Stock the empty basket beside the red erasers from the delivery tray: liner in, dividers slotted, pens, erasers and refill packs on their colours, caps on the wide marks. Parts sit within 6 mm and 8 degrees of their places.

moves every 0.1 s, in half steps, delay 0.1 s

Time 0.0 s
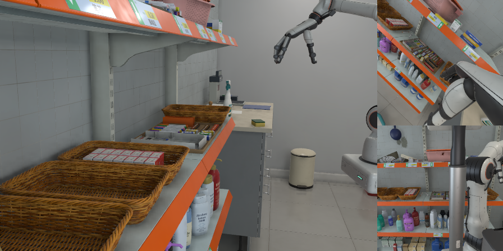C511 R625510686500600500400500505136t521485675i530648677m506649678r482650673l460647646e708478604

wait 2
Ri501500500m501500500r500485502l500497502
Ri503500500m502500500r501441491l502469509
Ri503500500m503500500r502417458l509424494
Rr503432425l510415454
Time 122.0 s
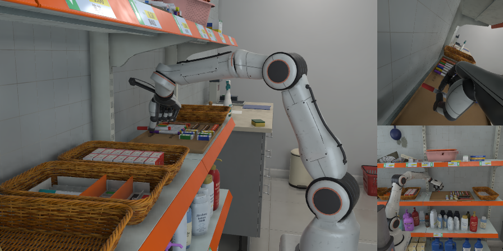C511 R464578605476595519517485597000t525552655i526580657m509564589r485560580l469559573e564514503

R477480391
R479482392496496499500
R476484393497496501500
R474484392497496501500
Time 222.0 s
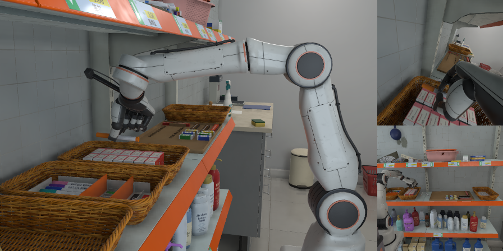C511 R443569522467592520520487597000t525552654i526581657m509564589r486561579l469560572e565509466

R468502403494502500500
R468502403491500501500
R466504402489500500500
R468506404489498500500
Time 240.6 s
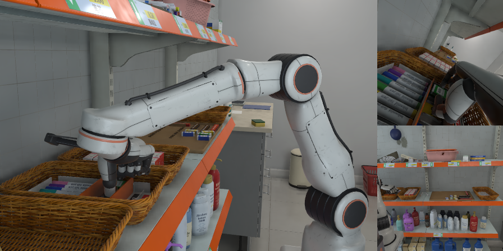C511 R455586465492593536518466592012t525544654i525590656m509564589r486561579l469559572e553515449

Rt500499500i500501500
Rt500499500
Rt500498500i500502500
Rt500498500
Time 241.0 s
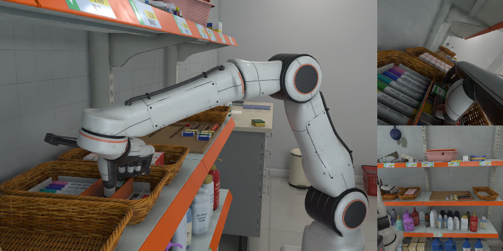C511 R455586465492593536518466592014t525543654i524591657m509564589r486561579l469559572e553515449

Rm500499505r500499502l501498503
Ri500501500m500498510r500499505l500498505
Rm500497511r500496507l501497508
Rm500499510r500498508
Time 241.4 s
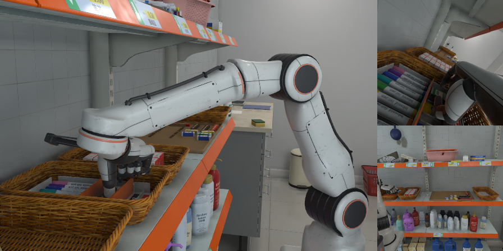C511 R455586465492593536518466592015t525541654i524592657m509563594r486559582l469558575e553515449

Rr500500505l500500504
Rr500501505l501500502
Rr500500503l501500502
hold
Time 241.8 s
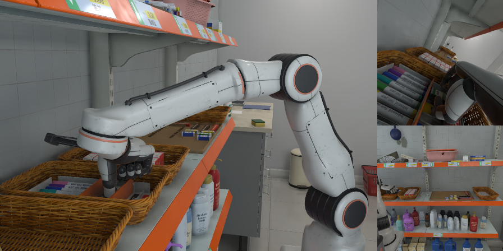C511 R455586465492593536518466592015t525541654i525593657m509562604r486558590l469556581e553515449

Rl500500501
R503494503t499498500i499502500r500500501
R504478506
R507458515m500500501l501500501
R519442541496498499500t500499500r500500501
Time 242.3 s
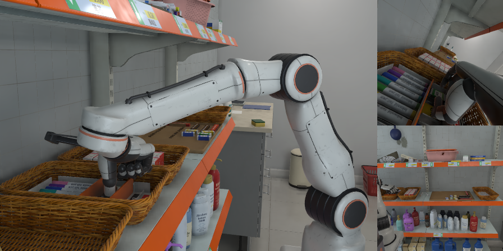C511 R455585466492593536518466592017t524539654i524595657m509562604r486557593l469556583e553515449

R530438567495498496500
R538442587493500495500m500500501
R539452596493500495500
R539466600493500495500
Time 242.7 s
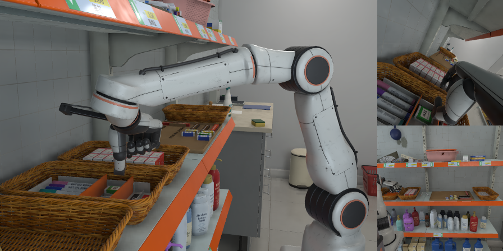C511 R460573478494594532516469594019t524538654i524595657m509561605r486557593l470556584e562510455

R542476604493500495500l500499501
R542486604493500495500
R541492605495500496500
R542498604495500496500
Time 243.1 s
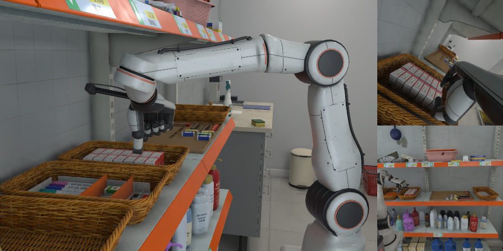C511 R468567500497597526515475596019t524538654i524595657m509561605r486557594l470555585e573507462

R542502604495500496500
R541506605495500496500
R541508605495500496500
R542510604497500497500
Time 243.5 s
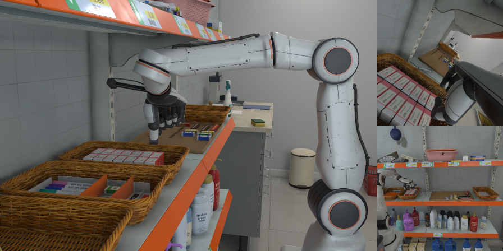C511 R477568522500598520513480597019t524538654i524595657m509561605r486557594l470555585e580506465

R542510604497500497500
R541512601497498497500
R541514601499498497500
R541514601501500498500
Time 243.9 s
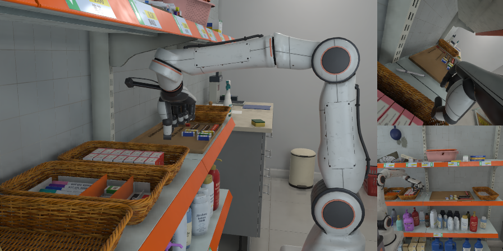C511 R485570544503599515512484598019t524538654i524595657m509561605r486557594l470555585e582506466

R542516604501500498500
R541516601501500496500
R542518604501500496500
R541518601501498498500
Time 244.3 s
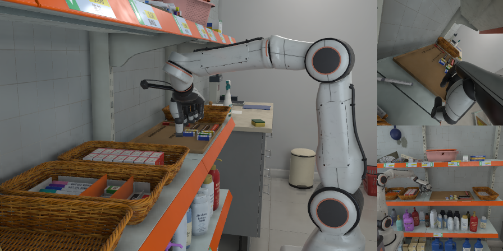C511 R494574566505599513511486598019t524538654i524595657m509561605r486557594l470555585e580506470

R540518598501498498500
R541520601
R539520600503498497500
R541520601
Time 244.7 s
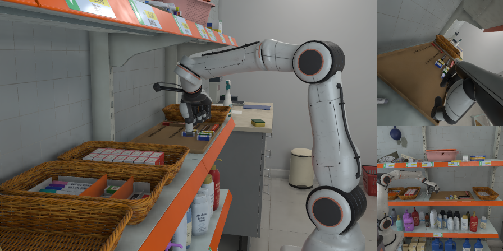C511 R502578587507599511510488599019t524538654i524595657m509561605r486557594l470555585e576507477

R541522597503500497500
R541522595503500497500
R536520586
R528516568504498500500
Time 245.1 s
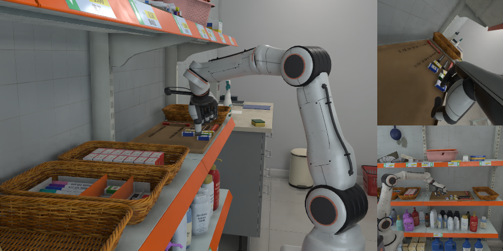C511 R511583609509599511508488599019t524538654i524595657m509561605r486557594l470555585e572510487

R520512548
R513506528
R507504515503500499500
R503502508
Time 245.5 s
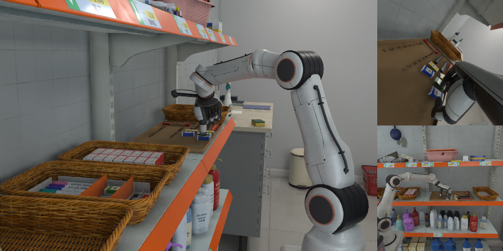C511 R516586620509599512507487599019t524538654i524595657m509561605r486557594l470555585e570513494

hold
hold
hold
hold
hold
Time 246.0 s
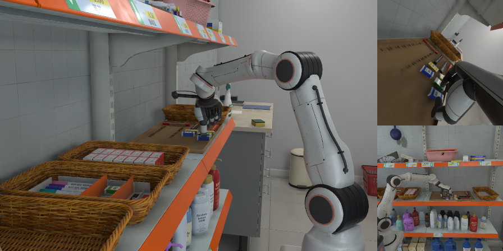C511 R516586622510599513507486599019t524538654i524595657m509561605r486557594l470555585e570513494

hold
R500498496
R498498495
R500496496
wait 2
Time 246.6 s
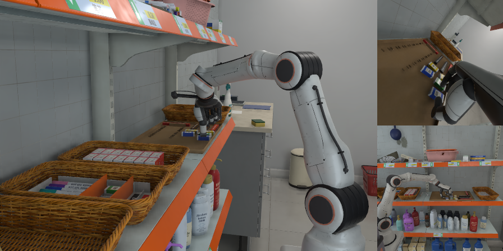C511 R516586621510599513507486599019t524538654i524595657m509561605r486557594l470555585e570513494

R501500498
R501504498
R501508498
R500508500500502500500
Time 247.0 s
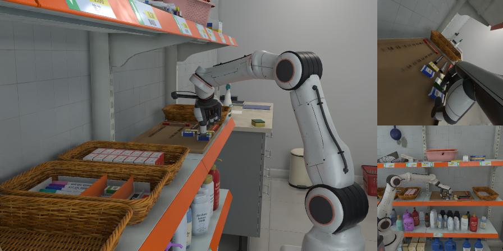C511 R516587621510599513507486599019t524538654i524595657m509561605r486557594l470555585e570513494

R500510500
R501510498
R501510496
R501508498
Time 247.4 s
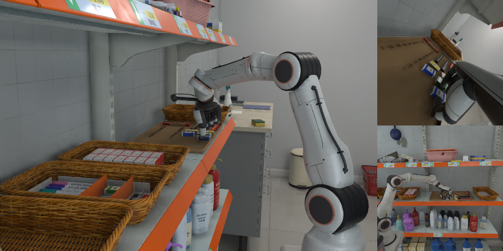C511 R516589621510599513508486599019t524538654i524595657m509561605r486557594l470555585e569513495

R501504498
hold
hold
Rt500503500i500497499
Rt500508500i501491500
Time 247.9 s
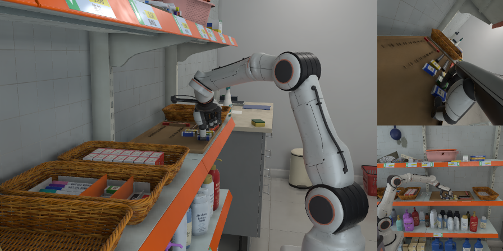C511 R516590621510599513508486599019t524538654i524595657m509561605r486557594l470555585e569514495

Rt500511500i501488500
Rt500509500i501490500
Rt500497499i500499498
R503502499t501500497i501496496m500500497r500500498l500501498
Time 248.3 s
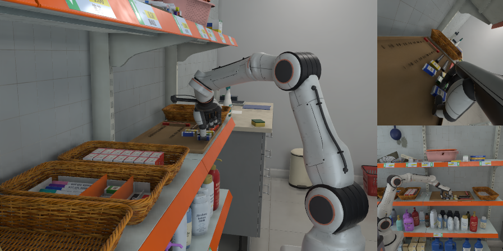C511 R516590621510599513508486599009t524544656i525588659m509561605r486557594l470555585e569513495

Rt501502496i501495496m500499495r500500496l501501496
Rt501502499i501498499r500500496
Rt501505499i501496499m500500495r500500496l501501496
Rt501506499i501495499m500500495r500500496l500501497
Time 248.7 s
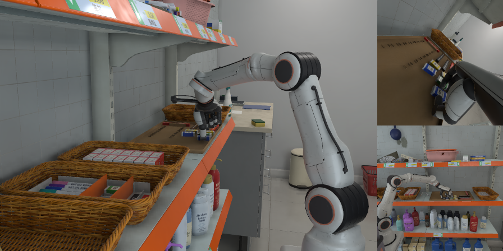C511 R516590621510599513508486599011t524542654i525587656m509561600r486557590l470556581e569514495

Ri500494499r500500496l500501497
Rt501507498i501493498m500500496r500501496l500501497
Rt501508497m500501496r500501496l500501497
R501496498i501493497m500501496r500501496l500501497
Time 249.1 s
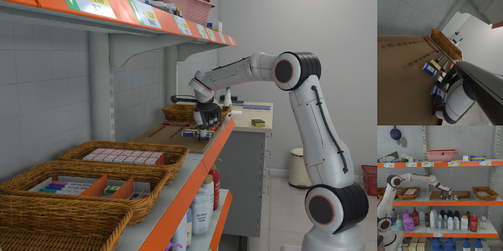C511 R516590621510599513508486599010t524542655i525587656m509561594r486558585l470558577e569514495

R500482496
R496464488m500501497r499501497l500501497
R483458461498500499500
R468462432494500498500m500502498r499502498
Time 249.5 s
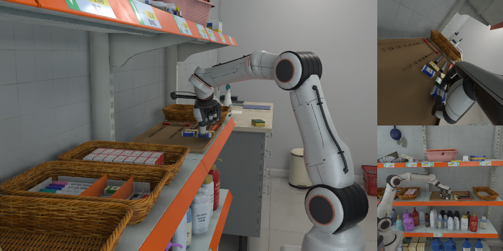C511 R515586620510599513508486599011t525542655i525587657m509562590r486559581l469559573e570513494

R458468412493500495500
R456474407493500495500
R454476401495500496500
R456476400497500497500
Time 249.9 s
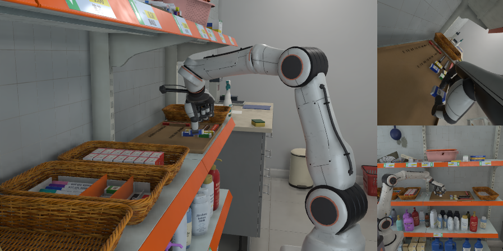C511 R506579601512599510508489599012t525542655i525587657m509564589r486560579l469559572e571510486

R457478398499500497500
R457480398501500498500
R457480398503500497500
R459482399505500498500
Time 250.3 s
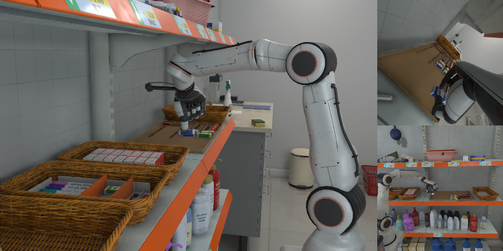C511 R497575580514598512508487599012t525542655i525587657m509564589r486560579l469559572e573508477

R458482396506500500500
R460484395508500501500
R462484396509498499500
R460484395506498500500
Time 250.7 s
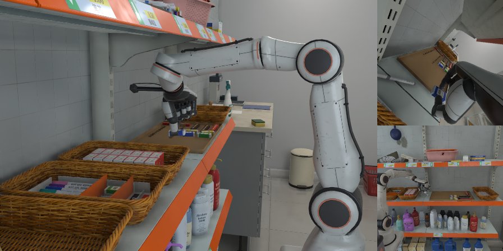C511 R488571558514597519507479598012t525542655i525587657m509564589r486560579l469559572e576507471

R461486393506500500500
R463488394504500500500
R464494397502498501500
R464496397
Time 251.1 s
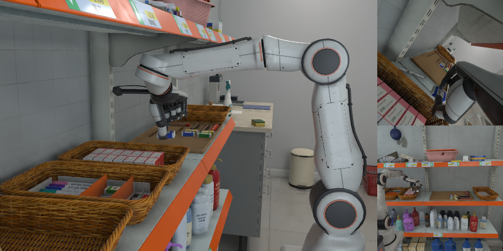C511 R480568536513596526506473596012t525542655i525587657m509564589r486560579l469559572e576506467

R465498395497500501500
R466498397497500501500
R467500396497500501500
R469500396495500502500
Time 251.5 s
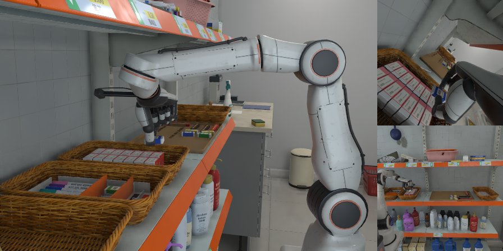C511 R472567513512596527506472596012t525542655i525587657m509564589r486560579l469559572e572507464

R467500396495502502500
R469502396493502502500
R467506396491502501500
R468506398490502503500
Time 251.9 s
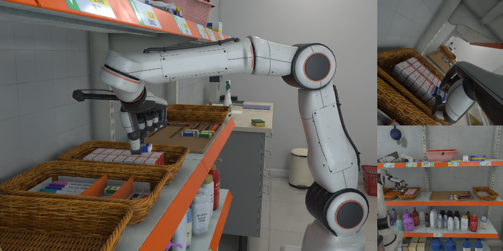C511 R465568490511596524508475596012t525542655i525587657m509564589r486560579l469559572e565509460

R470510399488504504500
R471514401484504503500
R469518401480506501500
R468520404478506502500
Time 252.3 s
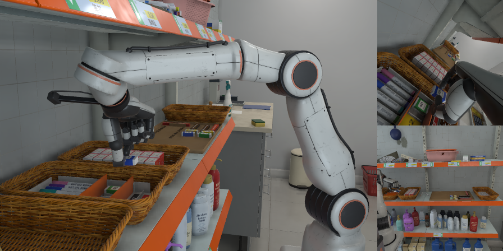C511 R458570468509598516511483598012t525542655i525587657m509564589r486560579l469559572e555513454

R471520408473506503500
R476520416473506503500
R482516435477504504500
R487512455482504504500
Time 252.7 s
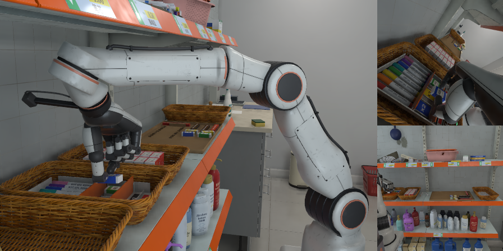C511 R452575448509600500517499599012t525542655i525587657m509564589r486560579l469559572e545519449

R493506472487502501500
R496504483491500501500
hold
hold
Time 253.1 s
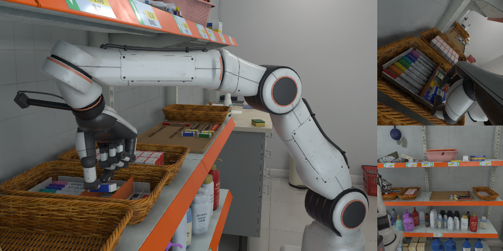C511 R450577442508599492518506598012t525542655i525587657m509564589r486560579l469559572e542521447

hold
hold
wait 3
R505498504
hold
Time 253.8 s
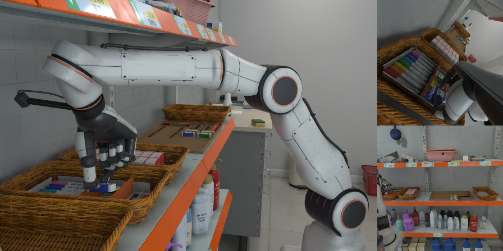C511 R450577442508599492517507598012t525542655i525587657m509564589r486560579l469559572e542521447

Rt499509497r500501500
hold
hold
R500504504495500502500
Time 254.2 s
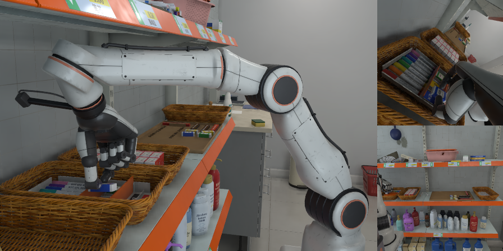C511 R450577442507599492518507598011t523543655i525587657m509564589r486561580l469559572e543521448

R498508506492500503500
R500508506490500505500
R503504503486500508500
R505500504486500508500
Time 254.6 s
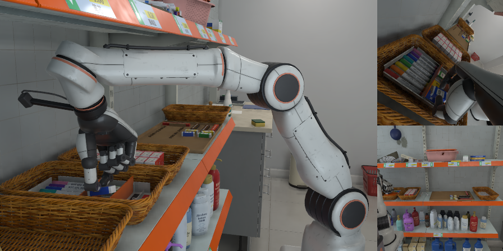C511 R450579442505599485517513598011t523543655i525587657m509564589r486561580l469559572e544520449

R504502506486500508500
R505504504486500508500
R505502504487500506500
R505502504487500506500
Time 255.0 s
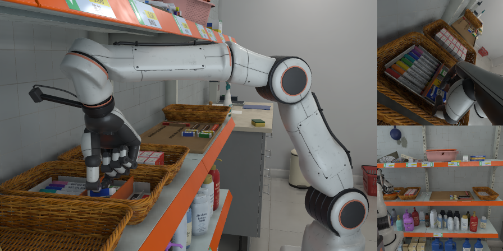C511 R450580442500597475516524596011t523543655i525587657m509564589r486561580l469559572e549516452

R504504506486500508500t502508497
R505508504489500507500
R505512504492502503500
R504514501497502503500
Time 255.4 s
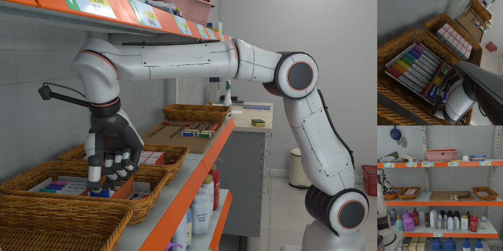C511 R450582442496594467515533593011t524543655i525587657m509564589r486561580l469559572e553514455

R501512503499500502500
R501504503
hold
R504498501
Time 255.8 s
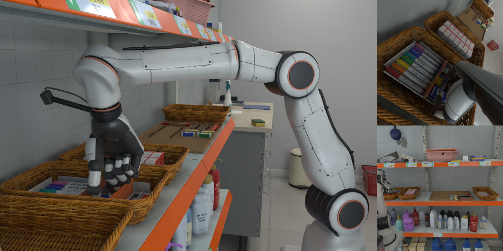C511 R450585443495594466516534593011t524543655i525587657m509564589r486561580l469559572e554513456

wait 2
R504498501501500503500
R504498501500502504500
R504498501500504506500
R504496501502504507500
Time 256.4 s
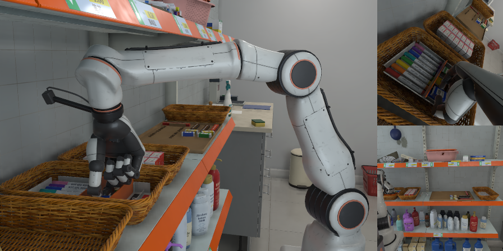C511 R450585443493594467516534593011t524543655i525587657m509564589r486561580l469559572e555513456

R504498501502502507500
R504498501502502507500
R504498501502502507500
R504496501500504506500
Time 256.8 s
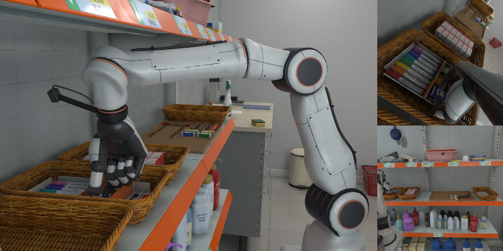C511 R450585442488594468516534593011t524543655i525587657m509564589r486561580l469559572e558512456

R504498501500504506500
R503498503502502507500
hold
R504498501t500506498i501494498
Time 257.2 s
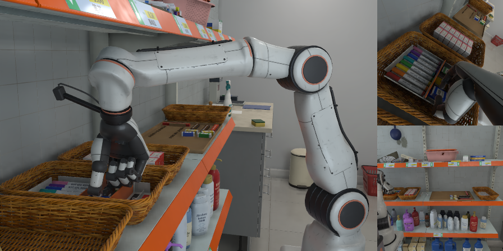C511 R450585443483593469516534593011t524543655i525587657m509564589r486561580l469559572e561510456

Rt500502499i500498499
Rt500499500i500501500
Rt500498500i500502500
Rt500497500i500503500
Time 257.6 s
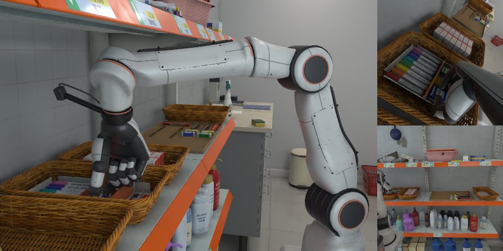C511 R450585442483593469516534593012t524543655i525587657m509564589r486561580l469559572e561510456

Rt500499500i499504500m500498506r500499502l501498504
Rm500499508r500497509
Rm500499508l501497505
Rm500499508r500499506l501497504
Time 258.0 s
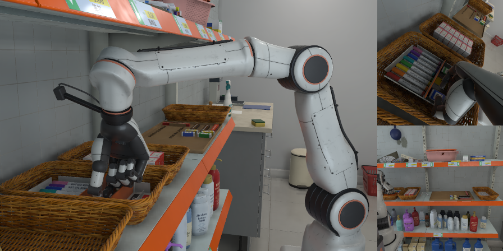C511 R450585442483593469516534593015t524541655i524592657m509562596r486558585l469557576e561510456

Rr500500503l501498503
Rm499500505r500500502l501500502
Rl500501502
Rr500500501
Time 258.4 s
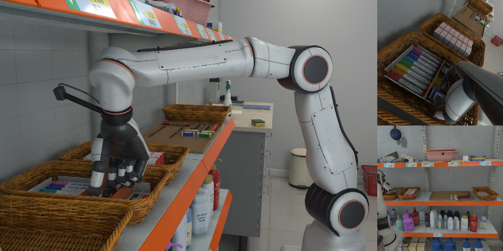C511 R450585442483593469516534593014t524541655i524592657m509561603r486558590l470555580e561510456

Rr500499502l500500502
Ri500499499m500500501r500500502l501500503
Rt500503500i500496499m500500502r500500503l501500503
R503498499t500505500i501495500r500500502
R502498494
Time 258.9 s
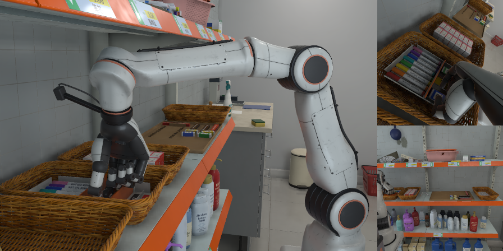C511 R450585442483593469516534593012t524543655i525591657m509561604r486557593l470555584e561510456

R500498494t500501499i500498499m500501500
R500498494t500499500i500499499m500501501
R500498494t500498500i500498499
R501498492t501501499i501495499m500500498r500500498l500501498
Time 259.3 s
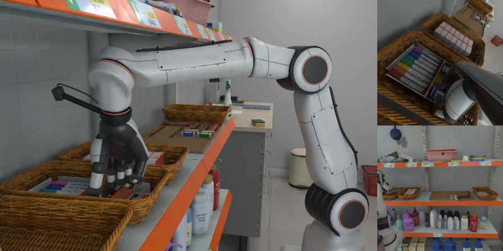C511 R449585441483593469516534593009t524545654i525588656m509562605r486557594l470555584e561511456

Rt500501500i500499500m500500501r499500500l500500501
Rt500504499i500498499m500500499r500500499l500500499
Rt499501501i499502501m500500501r500500501l500500501
Rt500500501m500500501
hold
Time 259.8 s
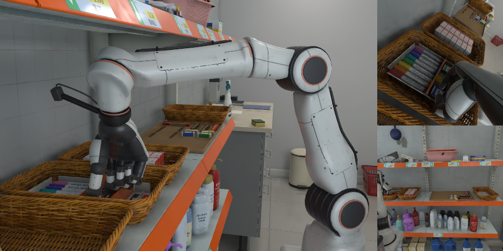C511 R449585440483593469516534593005t524547654i525586656m509562605r486557593l469556584e560511456

hold
hold
R503484503505502504500
R507472509512500507500t500497500i500502500
R515466533522498508500t500492500i499508500
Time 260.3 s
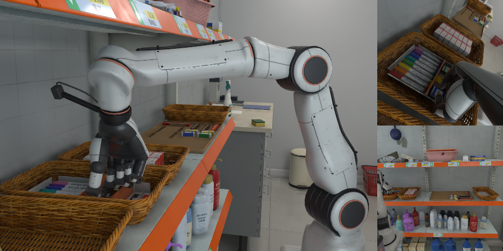C511 R449583440481594471516532594007t524547655i525587657m509562606r486557594l469556584e561511455

R521470563529498507500
R526468585534500506500
R528470596532500506500
R529472599528498504500
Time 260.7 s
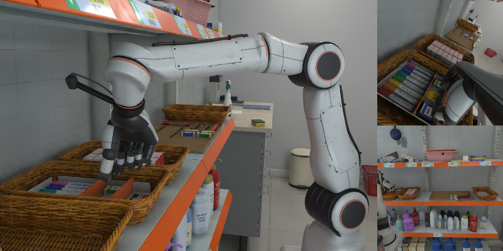C511 R453576455476597491513512598018t524539655i524595657m509562606r486557594l469556584e568508457

R530474603525498501500
R529478605522500500500
R528484607515500499500
R530490607511500498500
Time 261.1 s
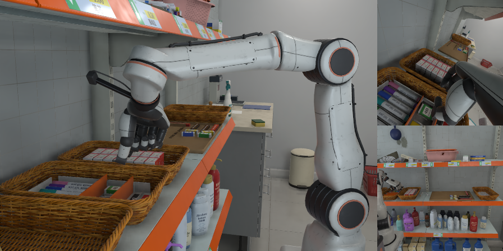C511 R459571478474597506511497599019t524539655i524595657m509562606r486557594l469556584e577506461

R529492609510500497500
R527494609508500497500
R529496609506500496500
R531498610503500497500
